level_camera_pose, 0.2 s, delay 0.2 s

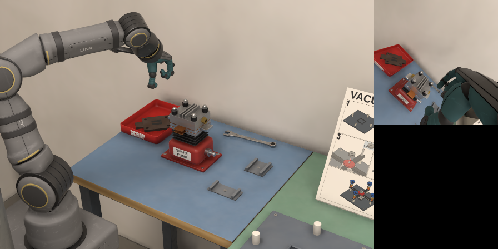R -90 734 1409, 0 100 0, 57 0 82, 26, tips 13 13 91, 13 66 92, 6 37 62. Camera 1847, -2 52 85, 100 4 0
R477683602500600500557500582026t500500500i500500500m500500500

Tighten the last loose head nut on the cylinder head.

done
